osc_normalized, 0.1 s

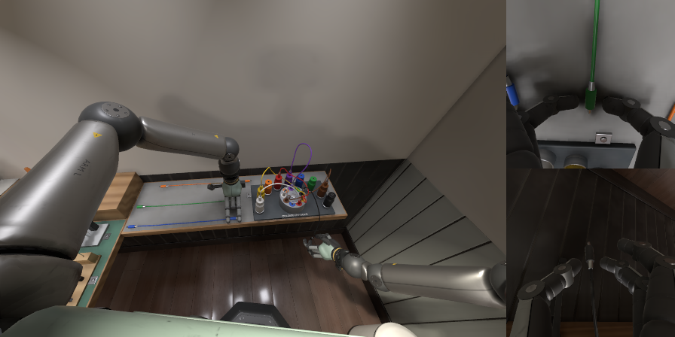R 484 -262 674, 64 32 -70, -60 78 -19, 23, tips 0 -21 145, 23 41 147, 0 20 146, -23 41 147. L 558 126 851, 0 0 -100, 99 15 0, 26, tips 0 23 129, 23 -103 129, 0 -21 130, -23 -102 130. Base. Camera 135 5 1512, 69 6 -72, 8 -100 0

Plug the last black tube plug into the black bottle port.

[0.000, 0.000, 0.000, 0.000, 0.000, 0.000, 0.91, 0.000, 0.007, 0.000, 0.000, 0.000, 0.000, 0.000, 0.000, 0.000, 0.000, 0.000, 0.000, 0.000, 0.000, 0.000, 0.000, 0.000, 0.000, 0.60, 0.000, 0.000, 0.000, 0.000, 0.000, 0.000, 0.000, 0.000, 0.000, 0.000, 0.000, 0.000, 0.000, 0.000, 0.000]
